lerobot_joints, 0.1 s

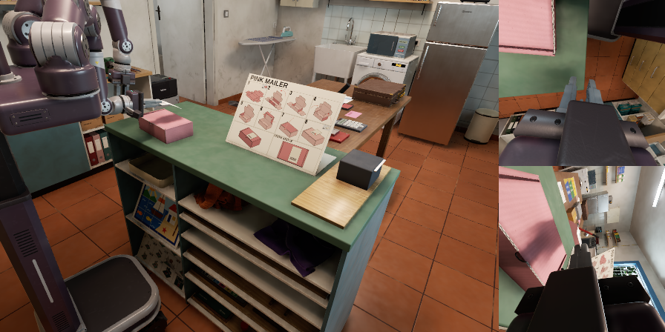R joints -62 58 38 92 59 -86 -83, 416 70 149, 99 3 -15, 15 1 99, 0. L joints 7 33 23 115 -5 20 -92, 328 229 133, -20 0 -98, -98 -1 20, 22. Torso joints 880. Base. Camera -125 -1046 551, 60 62 -50, 73 -68 4
{"right_j1.pos": -61.8, "right_j2.pos": 58.0, "right_j3.pos": 38.1, "right_j4.pos": 92.1, "right_j5.pos": 59.0, "right_j6.pos": -85.8, "right_j7.pos": -83.3, "right_grip.pos": 0, "left_j1.pos": 7.1, "left_j2.pos": 33.3, "left_j3.pos": 23.1, "left_j4.pos": 115.0, "left_j5.pos": -4.9, "left_j6.pos": 20.0, "left_j7.pos": -91.6, "left_grip.pos": 23, "t1.pos": 880.0, "forward.pos": 0.0, "left.pos": 0.0, "turn_left.pos": 0.0}

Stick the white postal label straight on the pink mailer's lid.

{"right_j1.pos": -62.2, "right_j2.pos": 62.0, "right_j3.pos": 34.7, "right_j4.pos": 93.0, "right_j5.pos": 59.1, "right_j6.pos": -86.6, "right_j7.pos": -81.9, "right_grip.pos": 0, "left_j1.pos": 3.2, "left_j2.pos": 33.5, "left_j3.pos": 21.9, "left_j4.pos": 113.5, "left_j5.pos": -2.1, "left_j6.pos": 20.4, "left_j7.pos": -90.2, "left_grip.pos": 20, "t1.pos": 877.3, "forward.pos": 0.1, "left.pos": 0.3, "turn_left.pos": 0.0}
